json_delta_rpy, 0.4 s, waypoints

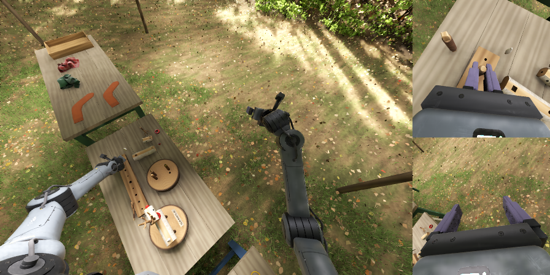R 732 -100 1239, 75 16 -64, 10 -99 -13, 94. L 372 718 837, 21 61 -76, 94 -33 0, 17. Base. Head 17 60. Camera 224 19 1766, 48 14 -87, 29 -96 0

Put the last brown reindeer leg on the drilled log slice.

{"right": {"position": {"x": 0.1, "y": -0.3, "z": 0.1}}, "left": {"position": {"x": 0.5, "y": -4.5, "z": 27.3}, "rotation": {"roll": 0.0, "pitch": -0.1, "yaw": -0.5}, "grip": 0.00}}
